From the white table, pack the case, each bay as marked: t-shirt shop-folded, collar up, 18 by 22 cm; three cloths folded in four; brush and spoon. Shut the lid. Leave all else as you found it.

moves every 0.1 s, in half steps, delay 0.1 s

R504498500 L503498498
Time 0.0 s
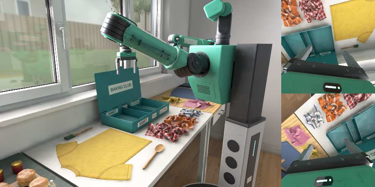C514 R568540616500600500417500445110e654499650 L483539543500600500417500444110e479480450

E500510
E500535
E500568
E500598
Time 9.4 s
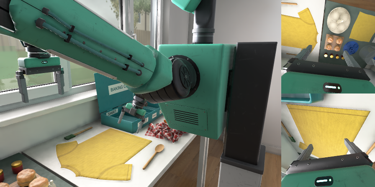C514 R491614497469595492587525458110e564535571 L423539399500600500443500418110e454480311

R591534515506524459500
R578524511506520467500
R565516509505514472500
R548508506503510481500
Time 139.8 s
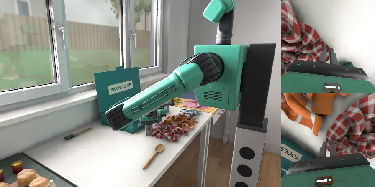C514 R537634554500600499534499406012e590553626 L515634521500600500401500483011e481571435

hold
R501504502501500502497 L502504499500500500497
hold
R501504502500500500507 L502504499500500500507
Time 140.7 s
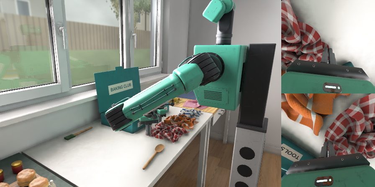C514 R536634554500600500534500406004e590553626 L515634521500600500401500483003e481571435

hold
hold
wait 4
R503500500 L502498499
R503494500 L502492499
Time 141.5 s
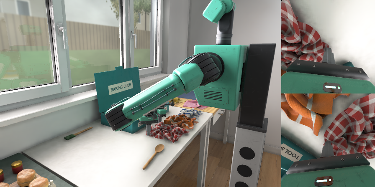C514 R537634554499600500534500406000e590553626 L515634521500600500401500483000e481571435

R503484500 L502484499
R503476500 L500476497
R503474500 L500474497
R503474500 L502476499
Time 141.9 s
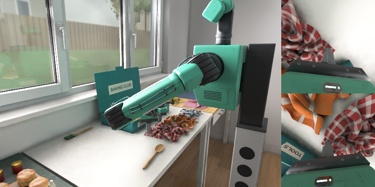C514 R537630554499600500534500406000e590551627 L515630520500600500401500483000e481569434

R501480502 L502480499
R501486502 L502486499
R503492500 L502492499
hold
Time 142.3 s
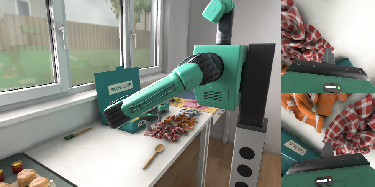C514 R537626555499600500534500406000e590549628 L515627520500600500401500483000e480568434

hold
hold
R500500500500496500500 L501498502500504500500
R498498501500490500510 L498498501500508500510
R497498502500488500507 L498500501500508500507
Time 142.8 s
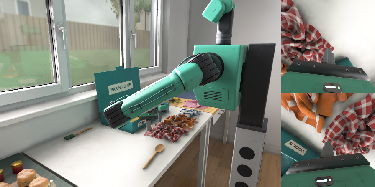C514 R537627555499600500536500407000e590549628 L515626521500600500401500485000e480568435

R498500504500486500504 L498500501498508501508
R500500503500486500500 L498498501500510500500
R500498503500484500504 L497498500500512500504
R497498502500482500500 L497500500501512502500
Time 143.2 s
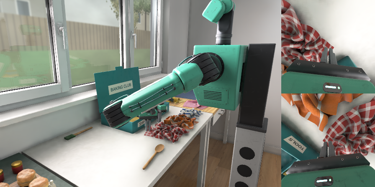C514 R536627556500600500546500411008e590548628 L514627521500600500400500492010e479567435

R497498502500480500505 L498500501501514502503
R497500502500478500500 L498498501500516500500
R497500502500474500504 L496498501500516500504
R498500504500472500500e493484500 L496500501500518500500
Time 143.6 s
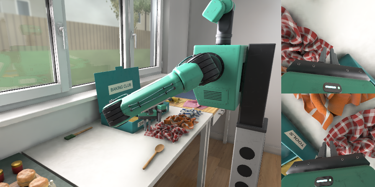C514 R535627556500600500559500420017e589546628 L513627521500600500400500504017e479566435

R498498504500472500505 L497500500500520500505
R498498504500470500500 L500500500500522500500
R498500501500468500505 L500500500500522500505
R498502501500466500500 L500500500500522500500
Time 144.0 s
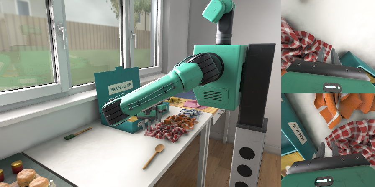C514 R534627557500600500576500435027e588544628 L512627521500600500402500519027e478565435

R500502503500466500505 L500500500500524500505
R501500502500466500500 L500500500500524500500
R501502502500468500500 L500500500501522502500
R501506502500474500500 L502504499501518502500
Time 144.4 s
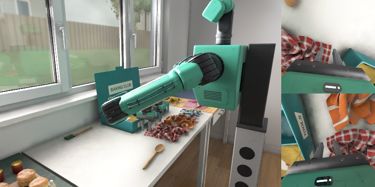C514 R534627558500600500590500456032e587542628 L512627521500600500407500536032e478563435

R503510500500482500500 L502510499498512501500
R504518499500490500500 L504520499
R506524498500496500503 L504524499500502500503
R506518498500500500500 L506518498
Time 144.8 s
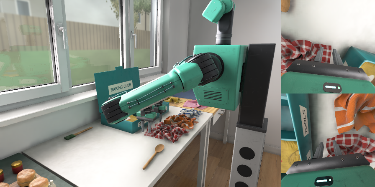C514 R534631558501600500595500468032e587544627 L512631521500600499410500543032e478565436

R508508497 L506508498
R509502496 L508502497
R510500497 L509500496
R510500497 L509500496
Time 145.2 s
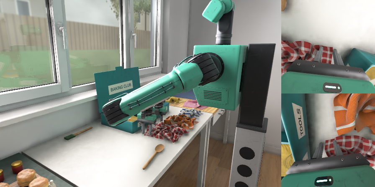C514 R535633557501600500595499467035e587545627 L513633521500600500410500543035e479566436

R512500496 L508500497
R512500496 L507498495
R512498496 L507498495
R512498496 L508498497e497496502
